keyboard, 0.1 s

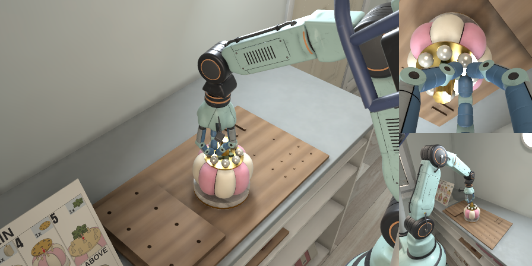R 55 784 858, 0 100 -1, -89 0 46, 6, tips 0 -12 145, 9 5 144, -10 6 144. Base. Camera 970, 1 65 76, 100 -2 0

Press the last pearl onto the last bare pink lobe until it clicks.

> d7 r18 s2 z49 thumb 0 -5 0 index 4 2 0 middle -4 2 0
